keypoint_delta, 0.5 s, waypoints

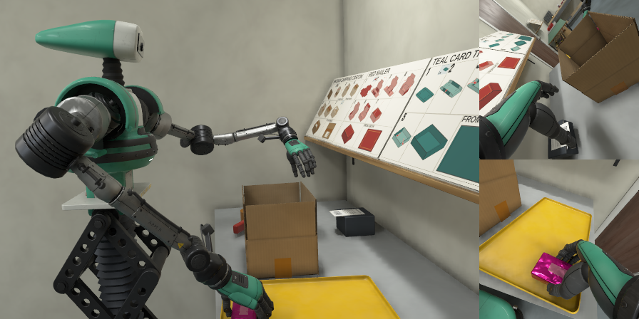R -14 468 848, -6 92 38, 100 6 2, 52, tips 15 11 124, 21 78 126, 4 79 125, -13 78 122, -28 77 109. L 210 271 1458, 21 97 -14, -15 18 97, 96, tips 15 12 123, 21 -106 124, 4 -107 125, -13 -107 122, -28 -104 102. Base. Camera 503, -1 14 99, 100 6 0

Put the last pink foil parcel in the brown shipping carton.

R606379587421465439372497487t500512499i500492499m500498499r500499500 L500500500t500499500i500500500m500500500l500499500 B500500500
